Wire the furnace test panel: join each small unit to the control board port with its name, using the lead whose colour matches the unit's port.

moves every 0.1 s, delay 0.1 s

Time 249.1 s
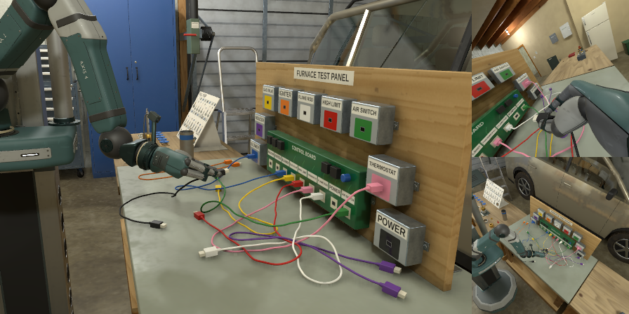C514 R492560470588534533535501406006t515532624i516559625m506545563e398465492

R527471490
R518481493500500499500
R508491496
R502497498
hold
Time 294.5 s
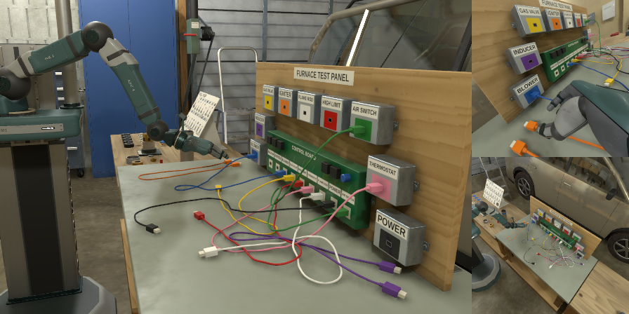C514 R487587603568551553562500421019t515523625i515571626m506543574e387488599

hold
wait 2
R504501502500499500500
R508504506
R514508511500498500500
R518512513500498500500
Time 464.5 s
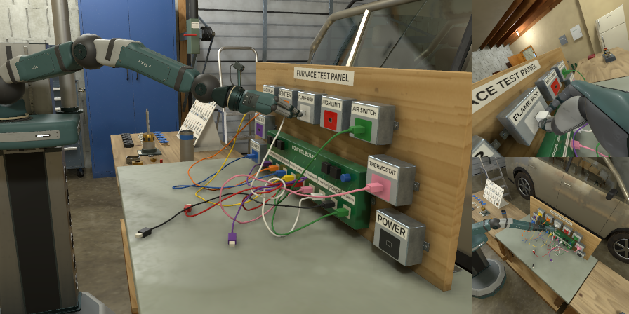C514 R537537512587537533537497407006t515532625i515562626m506543574e398500547

Rt501518494i503482494m500500497
Rt502522493i504478492
Rm500500497
R500499501m500500497
R501499503m500500497
R501499504m500500497
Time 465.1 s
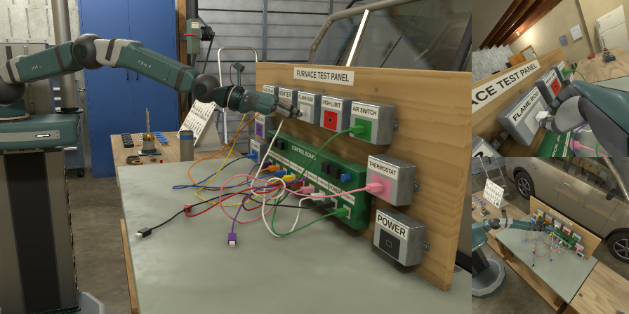C514 R537537512587537533537497407003t516534625i516561626m506544569e398500547

R501499506500499500500
R502500507m500500497
R502500507
hold
Rt501519493m500500497
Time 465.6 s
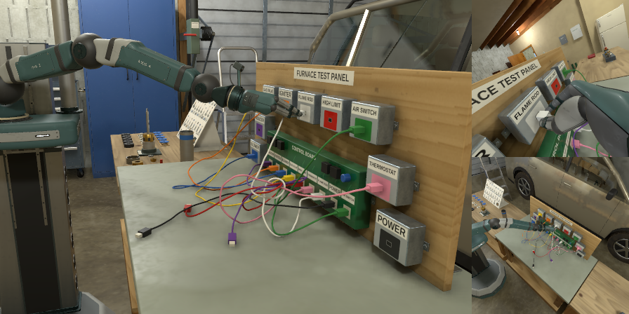C514 R537537513587537534537497407003t516535625i516562626m506544566e398499547

R503500507
hold
Rt502518493m500501499
Rt504529487i506466484m500501500
Rt506541477i509455473
R503501508t506541476i510454472
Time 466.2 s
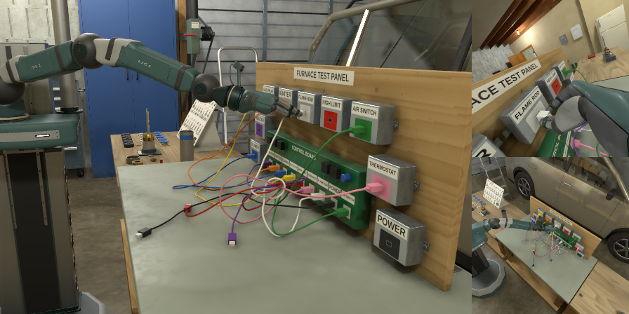C514 R537537513587537534537497407002t515536624i515562626m507545563e398499548

Rt506541476
Ri510454472
R505501509m500500499
R506501510500499500500
R507501511
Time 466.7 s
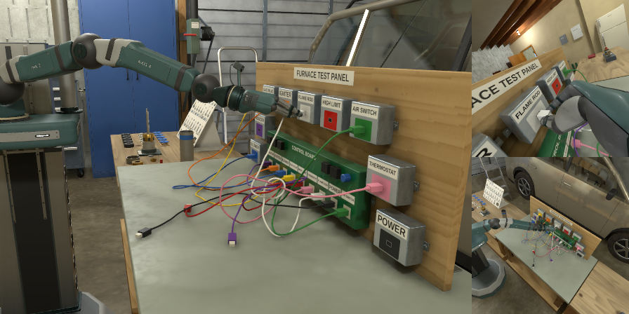C514 R537537514587537534538497407001t515538623i515564626m507545563e398500548

R507502513499498500500t506538478
R507503514
R507504512t506539477
R508504509
R510502509
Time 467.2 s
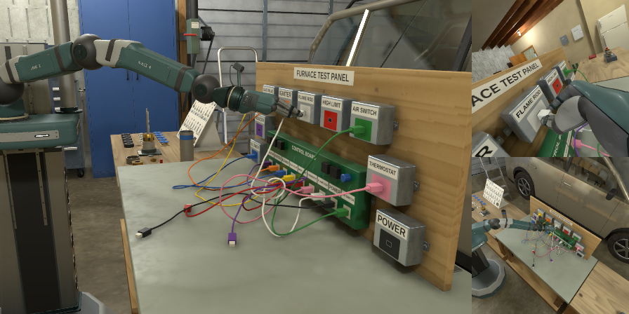C514 R537537514587537534538496408001t515539623i515565626m507545562e399500548

R510500510
R508500511
R505500514
R506502515
R506504514
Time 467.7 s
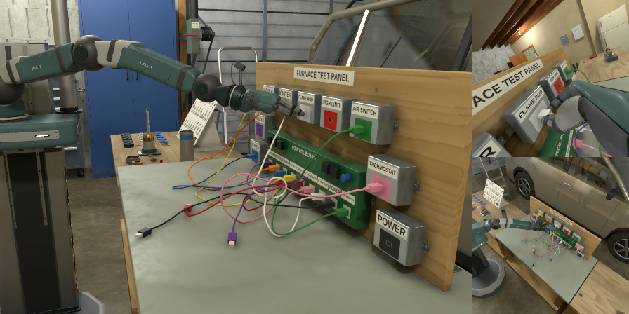C514 R538537515586537534538496408000t515541623i515567626m507545562e399500548

R508505512
R509505508
R510504507500499501500
R510502508
R510501510
